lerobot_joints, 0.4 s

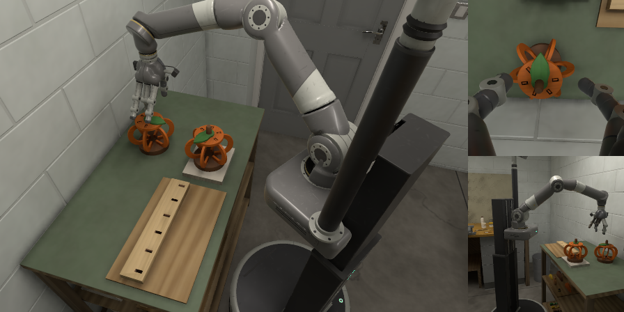R joints 2 46 35 71 -51 84 -113, 698 197 272, 2 -2 -100, -52 85 -3, 90, tips 0 -58 176, 30 124 157, 0 55 178, -30 122 159. Torso joints 860. Base. Camera -196 623 971, 50 -48 -72, -66 -75 4
{"j1.pos": 2.1, "j2.pos": 45.7, "j3.pos": 34.5, "j4.pos": 70.6, "j5.pos": -51.4, "j6.pos": 84.1, "j7.pos": -112.8, "grip.pos": 59, "thumb_x.pos": 0.0, "thumb_y.pos": -57.7, "thumb_z.pos": 175.8, "index_x.pos": 30.3, "index_y.pos": 124.5, "index_z.pos": 157.1, "middle_x.pos": 0.0, "middle_y.pos": 55.3, "middle_z.pos": 177.8, "ring_x.pos": -30.3, "ring_y.pos": 122.0, "ring_z.pos": 159.5, "t1.pos": 859.8, "forward.pos": 0.0, "left.pos": 0.0, "turn_left.pos": 0.0}

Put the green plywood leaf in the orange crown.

{"done": true}
